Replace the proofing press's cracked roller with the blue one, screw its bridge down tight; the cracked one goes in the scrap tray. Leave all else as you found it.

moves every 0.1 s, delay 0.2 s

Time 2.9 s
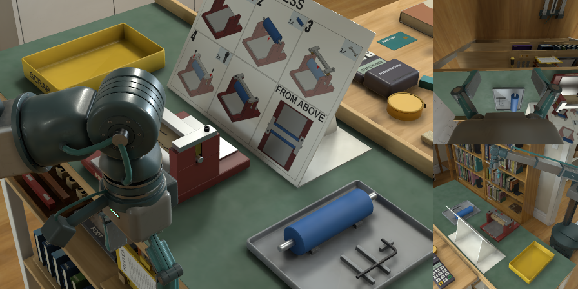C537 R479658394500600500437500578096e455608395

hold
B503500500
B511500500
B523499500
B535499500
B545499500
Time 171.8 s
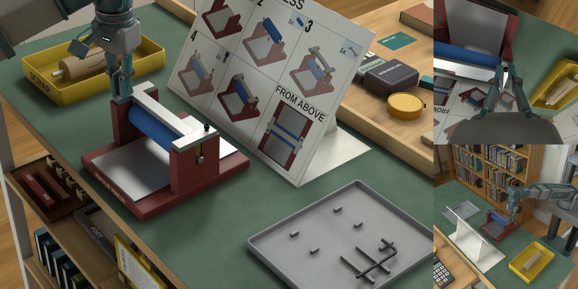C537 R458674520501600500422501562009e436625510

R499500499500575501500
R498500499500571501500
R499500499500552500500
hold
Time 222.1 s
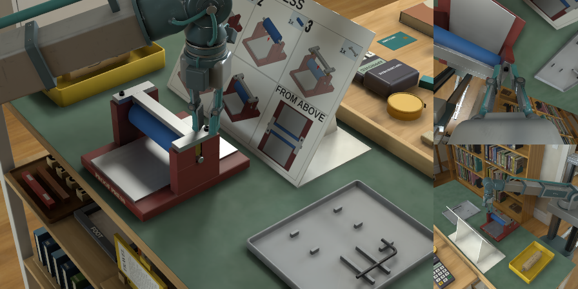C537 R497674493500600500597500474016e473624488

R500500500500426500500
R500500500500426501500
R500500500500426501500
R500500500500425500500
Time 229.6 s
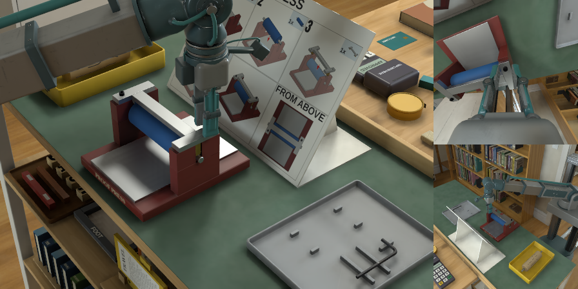C537 R497673492500600500540500408024e473623488

R545492463504496503500
R550505458505495503500
R551513456505495503500
R551517456505495503500
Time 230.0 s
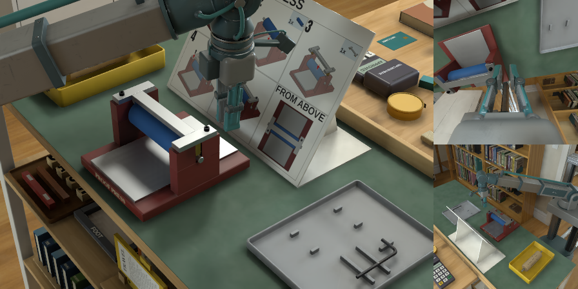C537 R508666484497600504543505410015e483616480

R551520457505495503500
R551522458504495503500
R550523458504495502500
R550525457505495502500
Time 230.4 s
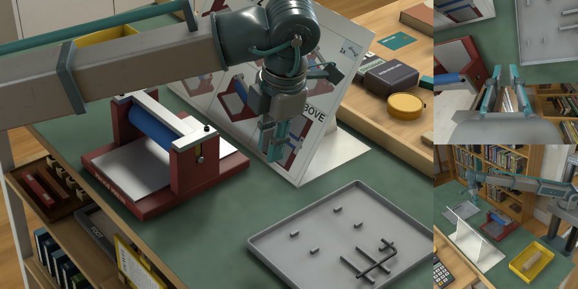C537 R525671470493599510548512413015e502620466

R550525458505495502500
R549527458505495502500
R548526459505495502500
R547526461505495502500
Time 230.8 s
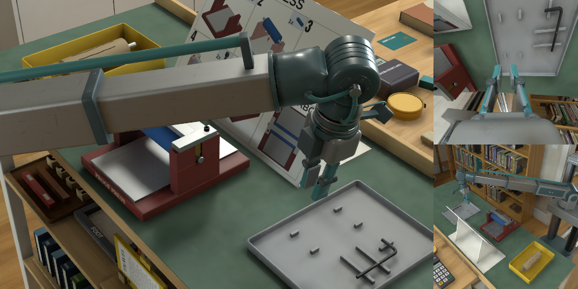C537 R541679456489598515553518417015e520627451

R543524464504496502500
R537521469503497502500
R529517475503498501500
R522512481502498501500
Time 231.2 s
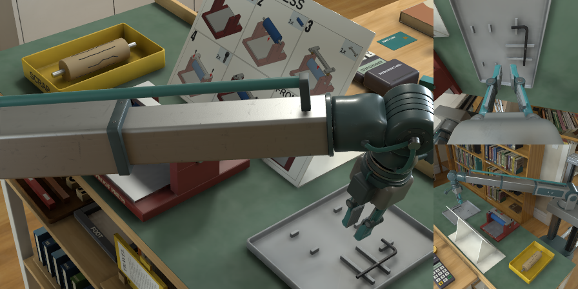C537 R556688444486597519556524421015e538635437

R515509487
hold
hold
hold
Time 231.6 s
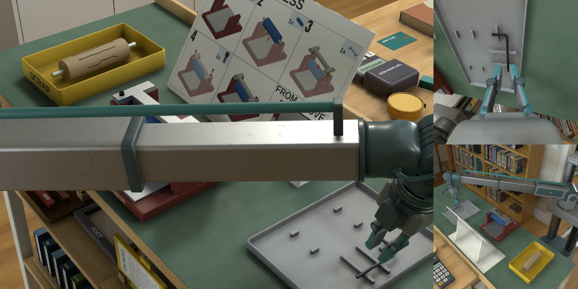C537 R563692438484596521558526423015e548640430

hold
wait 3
R499510503
R498518505500500499500
R497524506
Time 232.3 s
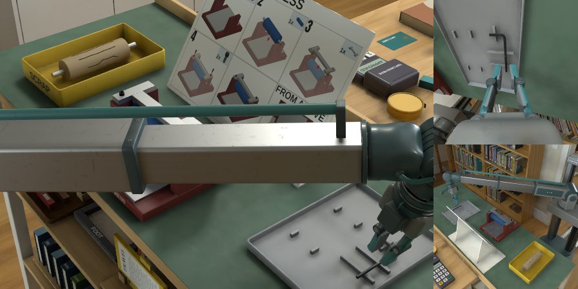C537 R564692438484597521558526423015e548640429

R498522505
R498518504
R498514503
R498511503
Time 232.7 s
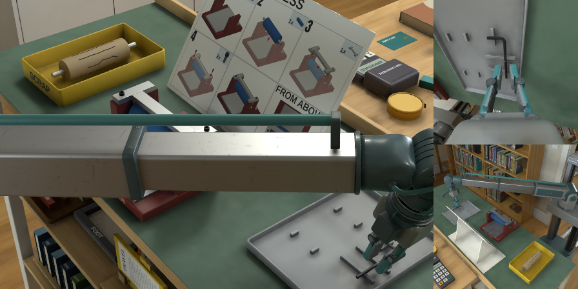C537 R563699439485597521558526423015e547646430

R498509502
hold
hold
hold
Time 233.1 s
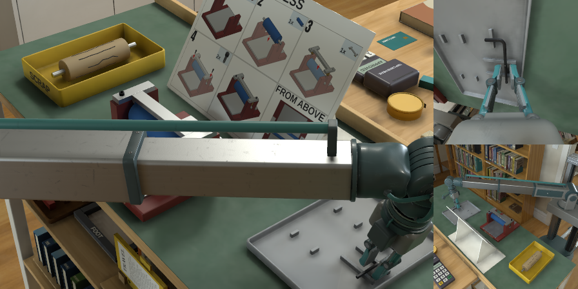C537 R562703440485597521558526423015e546649431

R500500500500500500485
hold
hold
hold
hold
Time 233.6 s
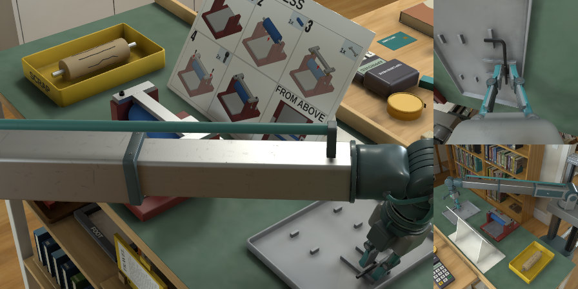C537 R562703440485597521558526423011e546650431

hold
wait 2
R502490499501498498500
R502479498504494496500
R499468501509485492500
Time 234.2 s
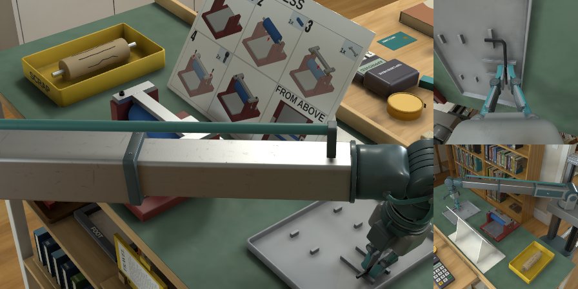C537 R562703440485597521558526423004e546650431

R494464506513476489500
R487466513517470487500
R482469519518467486500
R478473524518466485500
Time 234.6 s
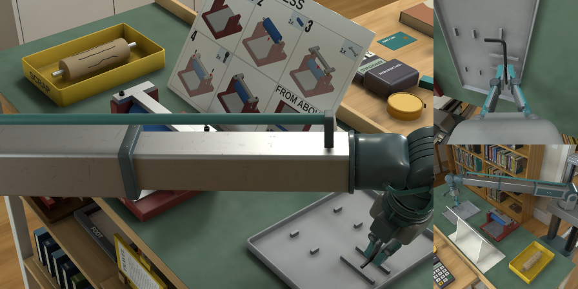C537 R562695440488596526569527433004e544643429

R476477527518465484500
R475480528518466483500
R475481528518466482500
R474482529518467481500
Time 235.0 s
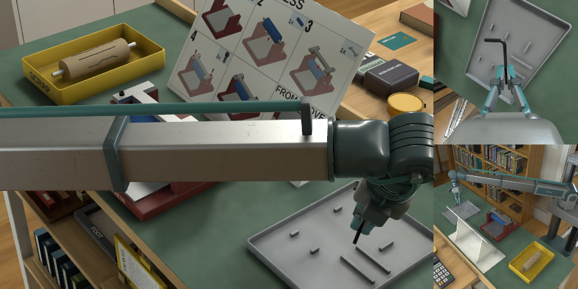C537 R556686447491591541592523469004e536638428

R474484529518468480500
R473485530518468479500
R473486529518469479500
R473486530518469478500
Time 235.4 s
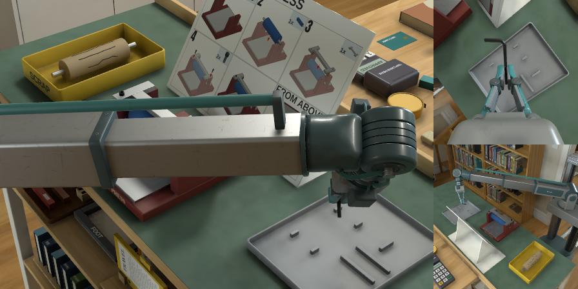C537 R547680457491583555599505509004e528636429

R473487530518470477500
R473488530519471476500
R473488530519472475500
R473488529520473474500
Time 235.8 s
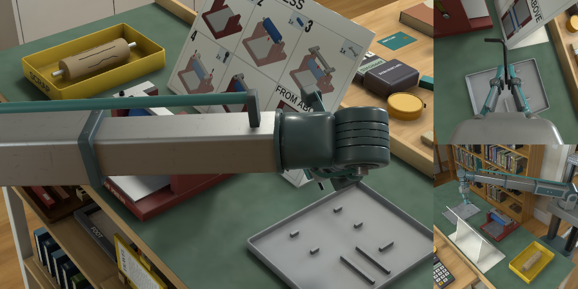C537 R538675466488573567588476541004e521637431

R473488529520474474500
R472489529520475473500
R472489530520476473500
R472490530520477472500
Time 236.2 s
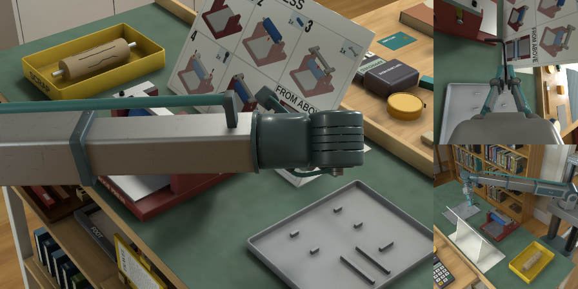C537 R530671476485561578561444556004e514640435

R473490530521478472500
R474491529521479472500
R475491527520481474500
R478492523516485479500
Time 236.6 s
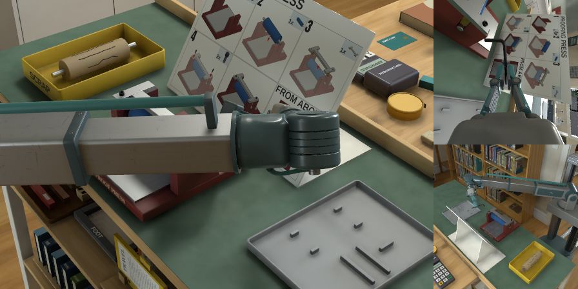C537 R520668486480547586525418551004e507644439

R482493519512490485500
R488496512
R494498506
R498499502501499499500
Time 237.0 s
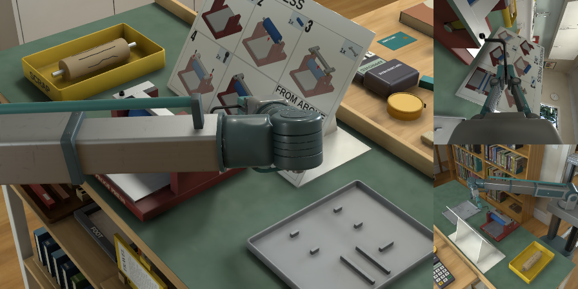C537 R513665493474536590494407536004e503648444

hold
hold
hold
hold
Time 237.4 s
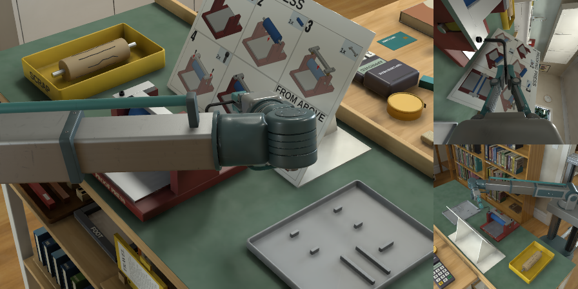C537 R511665495473534590490406533004e502648446

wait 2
R500503499503500501500
R500505499505501502500
R500507498505501502500
R500507499
R500507500
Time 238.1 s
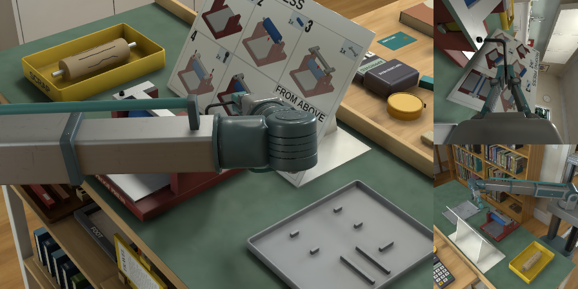C537 R511665495473532591491405531004e502650445

R500507500501501500500
R500505497500507500500
R500504493500514500500
R500503490500520499500
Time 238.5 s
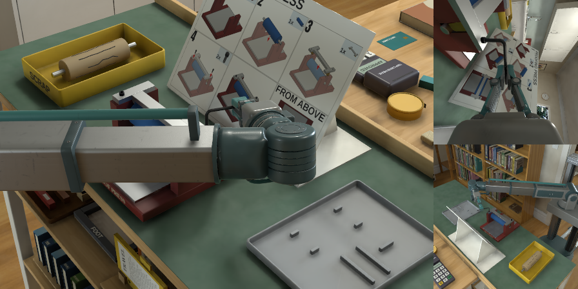C537 R511668495473529592492404528004e502653444

R499502488500522499500
R499502488499523499500
R498502488499523499500
R497502489499524499500
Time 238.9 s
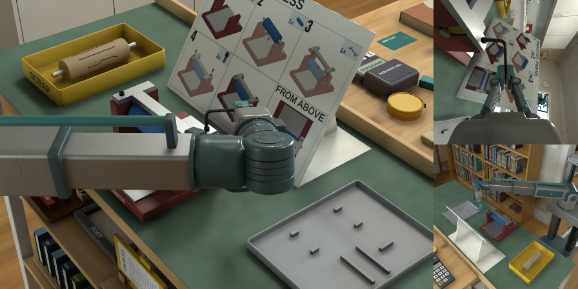C537 R511668492490528595498404528004e492654440

R496502489499524499500
R496502489499524499500
R495502489499523499500
R494502489499523499500
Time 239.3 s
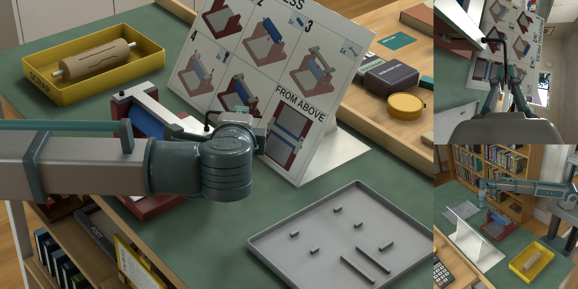C537 R511668488515528595506404528004e477654438

R493502490499523499500
R493502491499524500500
R493500492500523500500
R495500494500516500500
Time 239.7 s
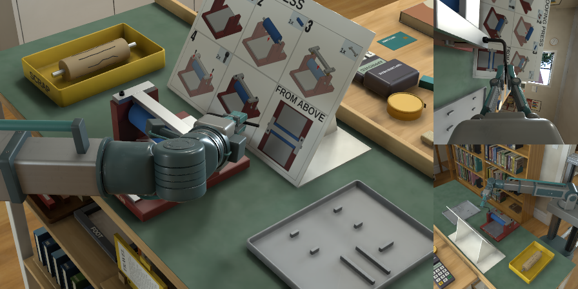C537 R509669485539529587512404526004e462654439

R497500497500509500500
hold
hold
hold
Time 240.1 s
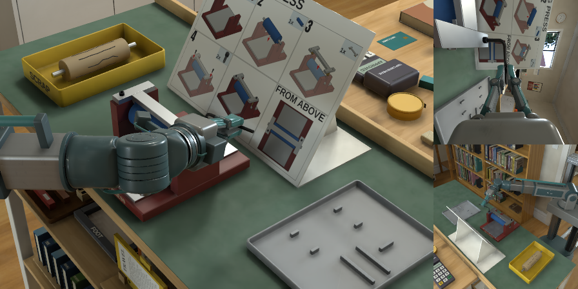C537 R507668483556529578517404523004e451654442

hold
R497501497500508500500
R494501494500516500500
R491501493500523500500
R489501492500525500500
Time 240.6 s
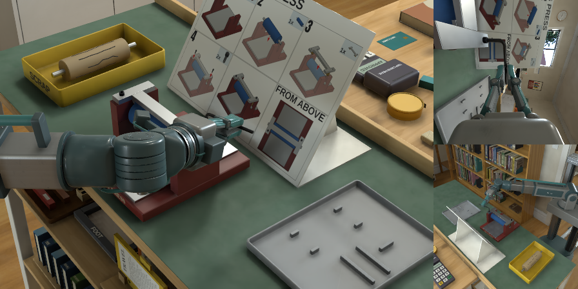C537 R507668483557529577517404523004e450654442

R488501493500526501500
R488501494500525501500
R491501495500518501500
R494500497
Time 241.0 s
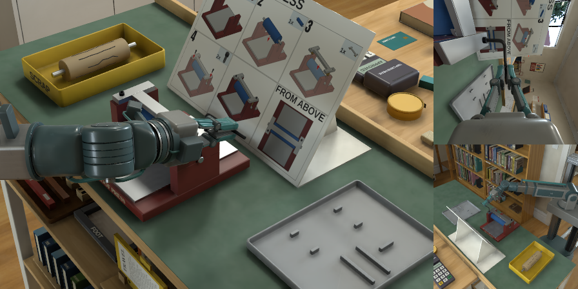C537 R504668481575529559522404518004e437655449

hold
R498500499500501500500
hold
hold
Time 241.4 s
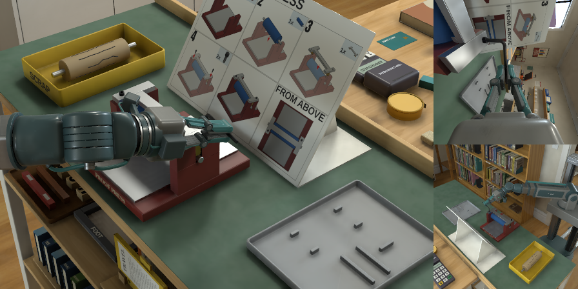C537 R503669480583529547525404514004e430655454

R501501501500493500500
R504502502500487500500
R505502502500486500500
R504501502500489500514
hold
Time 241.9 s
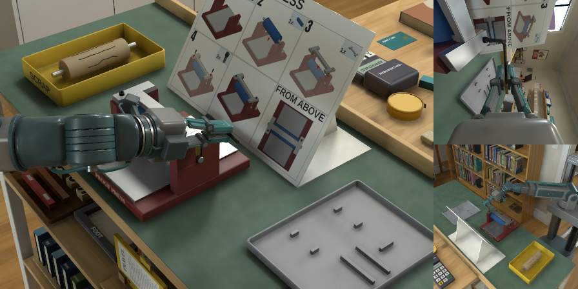C537 R503669480581529551525404515004e432655452

hold
hold
R500500501499499501500
R501499501497499506500
